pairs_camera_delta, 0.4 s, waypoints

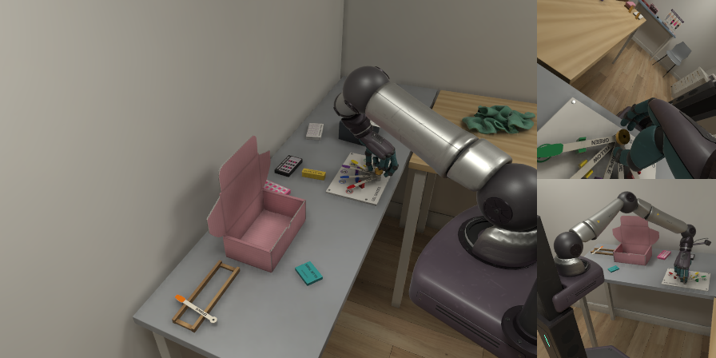R 344 -30 1350, 4 80 59, 88 25 -41, 36, tips 16 21 125, 23 72 125, 6 73 125, -10 40 66, -21 39 59. Base. Camera 840, -5 -80 -59

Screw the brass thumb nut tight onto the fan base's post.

position x=+1 y=-1 z=-2 rotation rx=-2.8 ry=-48.0 rz=-35.9 grip=+1 thumb thumb_x=+0 thumb_y=+0 thumb_z=+0 index index_x=+0 index_y=+0 index_z=+0 middle middle_x=+0 middle_y=+0 middle_z=+0 ring ring_x=+0 ring_y=+0 ring_z=-1 little little_x=+0 little_y=+0 little_z=+0 | base forward=-1 left=+0 turn_left=+0.0
